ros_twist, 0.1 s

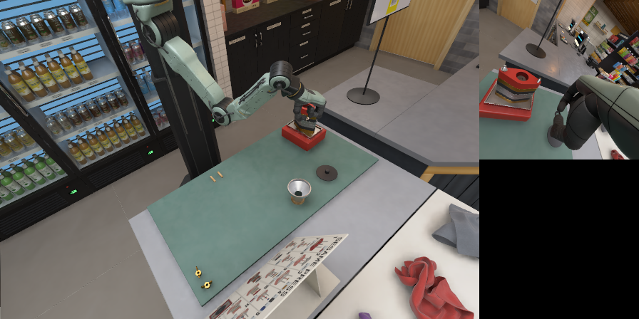R 469 471 1083, 0 4 -100, 0 100 4, 1, tips 22 40 129, 25 68 131, 8 53 78, -13 50 69. Base. Camera 1157 55 1685, -68 12 -72, 27 96 -10

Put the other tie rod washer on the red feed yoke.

twist: {linear: {x: -0.166, y: 0.166, z: -0.013}, angular: {x: -0.02, y: -0.04, z: 0.78}}
gripper: {position: 0.000}
thumb: {thumb_x: 0.000, thumb_y: 0.000, thumb_z: 0.000}
index: {index_x: 0.000, index_y: 0.000, index_z: 0.000}
middle: {middle_x: 0.000, middle_y: 0.000, middle_z: 0.000}
ring: {ring_x: 0.000, ring_y: 0.000, ring_z: 0.000}
cmd_vel: {linear: {x: 0.000, y: 0.000}, angular: {z: 0.00}}
